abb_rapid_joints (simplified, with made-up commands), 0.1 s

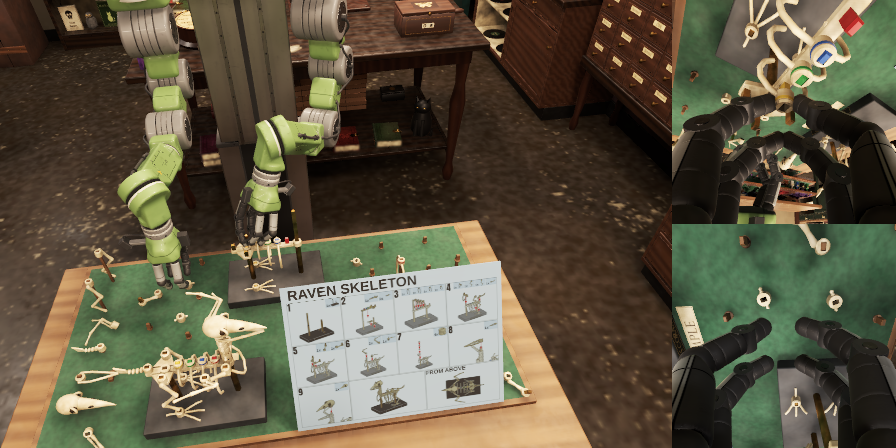R joints 0 -22 82 46 129 135 -50, 484 -197 133, 0 0 -100, -100 1 0, 19, tips 18 -17 147, 18 17 147, -18 17 147, -18 -18 146. L joints -24 -24 57 92 147 129 16, 436 -21 182, 23 -35 -91, 83 55 1, 10, tips 18 13 146, 18 -13 146, -18 -5 146, -18 5 146. Torso joints 837. Base. Camera 1264 102 979, -73 7 -69, 13 99 -4
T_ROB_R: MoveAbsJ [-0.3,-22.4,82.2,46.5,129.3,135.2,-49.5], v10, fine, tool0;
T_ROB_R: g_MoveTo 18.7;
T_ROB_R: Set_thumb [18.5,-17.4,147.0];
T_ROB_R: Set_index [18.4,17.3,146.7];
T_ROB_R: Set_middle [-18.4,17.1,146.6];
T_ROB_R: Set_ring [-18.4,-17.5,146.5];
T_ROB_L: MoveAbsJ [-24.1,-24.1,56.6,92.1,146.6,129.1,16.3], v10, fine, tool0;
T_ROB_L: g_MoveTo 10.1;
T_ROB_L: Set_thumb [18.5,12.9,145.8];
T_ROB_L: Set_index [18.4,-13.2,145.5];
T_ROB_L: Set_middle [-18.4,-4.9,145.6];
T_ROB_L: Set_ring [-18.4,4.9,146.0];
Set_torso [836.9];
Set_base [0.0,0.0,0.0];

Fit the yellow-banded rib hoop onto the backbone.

T_ROB_R: g_MoveTo 18.3;
T_ROB_R: Set_thumb [18.5,-16.9,146.3];
T_ROB_R: Set_index [18.4,17.2,146.7];
T_ROB_R: Set_middle [-18.4,17.3,146.7];
T_ROB_R: Set_ring [-18.4,-17.0,146.7];
T_ROB_L: MoveAbsJ [-24.0,-24.1,55.6,92.3,147.4,127.8,16.9], v40, fine, tool0;
T_ROB_L: g_MoveTo 0.0;
T_ROB_L: Set_thumb [18.4,-5.3,137.0];
T_ROB_L: Set_index [18.4,12.8,132.0];
T_ROB_L: Set_middle [-18.4,22.7,129.1];
T_ROB_L: Set_ring [-18.4,-23.3,128.3];
Set_base [-0.1,-0.1,0.0];
